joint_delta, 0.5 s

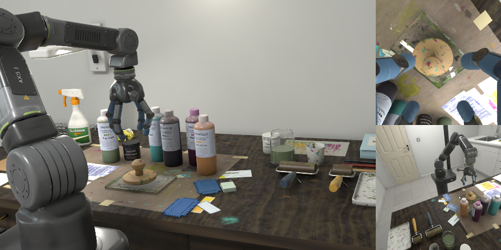R joints -70 40 -80 98 -139 -77 73, 482 103 175, 1 0 -100, 1 100 0, 76, tips 0 -46 146, 46 0 147, 0 46 147, -46 0 146. Camera -646 -629 532, 87 42 -26, 42 -90 -8

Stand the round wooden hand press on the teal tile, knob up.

R480486480506485489504501t500500500i501500500m500501500r500500500
